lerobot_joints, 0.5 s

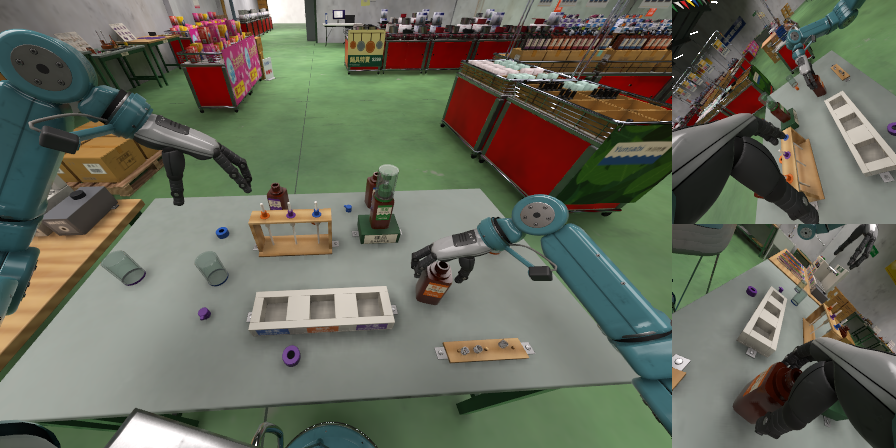R joints 52 34 -38 94 81 -86 -49, 488 -154 893, 0 0 -100, 3 100 0, 76, tips 15 1 125, 24 92 126, 6 92 125. L joints 57 59 -12 111 95 -99 -14, 440 309 1091, -1 0 -100, -57 82 0, 96, tips 15 12 123, 24 -105 124, 6 -106 125. Torso joints 283. Base. Head 12 45. Camera 158 17 1341, 70 15 -70, 21 -98 0
{"right_j1.pos": 52.2, "right_j2.pos": 34.0, "right_j3.pos": -37.5, "right_j4.pos": 94.0, "right_j5.pos": 80.8, "right_j6.pos": -86.5, "right_j7.pos": -48.8, "right_grip.pos": 79, "right_thumb_x.pos": 15.2, "right_thumb_y.pos": 1.5, "right_thumb_z.pos": 124.7, "right_index_x.pos": 23.7, "right_index_y.pos": 92.1, "right_index_z.pos": 125.7, "right_middle_x.pos": 6.1, "right_middle_y.pos": 92.1, "right_middle_z.pos": 125.3, "left_j1.pos": 56.6, "left_j2.pos": 58.8, "left_j3.pos": -11.7, "left_j4.pos": 111.1, "left_j5.pos": 94.5, "left_j6.pos": -98.9, "left_j7.pos": -14.4, "left_grip.pos": 100, "left_thumb_x.pos": 15.1, "left_thumb_y.pos": 12.0, "left_thumb_z.pos": 123.1, "left_index_x.pos": 24.1, "left_index_y.pos": -105.4, "left_index_z.pos": 124.4, "left_middle_x.pos": 6.1, "left_middle_y.pos": -106.2, "left_middle_z.pos": 125.3, "t1.pos": 282.8, "forward.pos": 0.0, "left.pos": 0.0, "turn_left.pos": 0.0, "pan.pos": 12.0, "tilt.pos": 44.6}

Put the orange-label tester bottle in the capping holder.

{"right_j1.pos": 51.9, "right_j2.pos": 34.0, "right_j3.pos": -37.6, "right_j4.pos": 93.8, "right_j5.pos": 80.6, "right_j6.pos": -86.1, "right_j7.pos": -49.1, "right_grip.pos": 71, "right_thumb_x.pos": 15.2, "right_thumb_y.pos": 4.5, "right_thumb_z.pos": 124.7, "right_index_x.pos": 23.7, "right_index_y.pos": 88.1, "right_index_z.pos": 125.7, "right_middle_x.pos": 6.1, "right_middle_y.pos": 87.1, "right_middle_z.pos": 125.3, "left_j1.pos": 56.6, "left_j2.pos": 58.8, "left_j3.pos": -11.7, "left_j4.pos": 111.1, "left_j5.pos": 94.5, "left_j6.pos": -98.9, "left_j7.pos": -14.4, "left_grip.pos": 100, "left_thumb_x.pos": 15.1, "left_thumb_y.pos": 12.0, "left_thumb_z.pos": 123.1, "left_index_x.pos": 23.8, "left_index_y.pos": -105.4, "left_index_z.pos": 124.3, "left_middle_x.pos": 6.0, "left_middle_y.pos": -106.2, "left_middle_z.pos": 125.3, "t1.pos": 282.8, "forward.pos": -0.1, "left.pos": 0.3, "turn_left.pos": 0.0, "pan.pos": 12.0, "tilt.pos": 44.6}
